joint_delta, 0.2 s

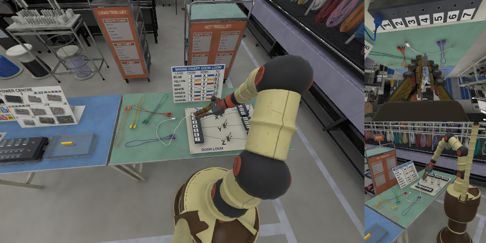R joints 29 10 39 98 55 64 35, 516 -36 174, 18 74 -65, -97 23 -1, 12. Torso joints 277. Base. Head -13 57. Camera 45 174 895, 53 -12 -84, -22 -98 0

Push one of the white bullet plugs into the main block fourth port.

R565567519459515551431488 B500500500
